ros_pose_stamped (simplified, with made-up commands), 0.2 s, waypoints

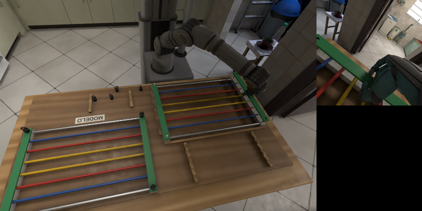R 453 333 51, -20 0 -98, 0 100 0, 9, tips 15 21 90, 15 54 91, 4 31 60. Base. Camera 831 -222 612, -55 16 -82, 19 98 6
pose: {position: {x: 0.4528, y: 0.3330, z: 0.0507}, orientation: {x: 0.001, y: -0.995, z: -0.002, w: 0.102}}
gripper: {position: 0.0087}
thumb: {thumb_x: 0.0152, thumb_y: 0.0212, thumb_z: 0.0902}
index: {index_x: 0.0149, index_y: 0.0538, index_z: 0.0912}
middle: {middle_x: 0.0045, middle_y: 0.0313, middle_z: 0.0605}
base: {forward: 0.0000, left: 0.0000, turn_left: 0.000}

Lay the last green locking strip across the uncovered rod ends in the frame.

pose: {position: {x: 0.4544, y: 0.3349, z: 0.0470}, orientation: {x: 0.010, y: -0.995, z: -0.004, w: 0.104}}
gripper: {position: 0.0052}
thumb: {thumb_x: 0.0147, thumb_y: 0.0230, thumb_z: 0.0892}
index: {index_x: 0.0156, index_y: 0.0497, index_z: 0.0895}
middle: {middle_x: 0.0045, middle_y: 0.0316, middle_z: 0.0600}
base: {forward: 0.0001, left: 0.0000, turn_left: 0.000}
